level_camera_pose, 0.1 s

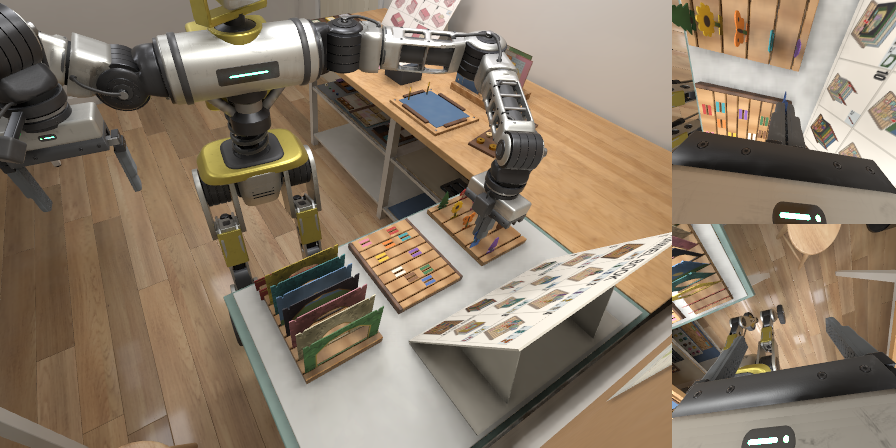R -352 360 392, 0 100 0, -92 0 -38, 110. L 319 566 507, 0 100 0, 50 0 -87, 1. Base. Camera 700, 1 73 68, 100 -2 0
R412590348500600500408500462110 L580641377500600500550500413001 B500500500

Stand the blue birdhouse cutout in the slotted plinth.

L568645371499600500550500413000
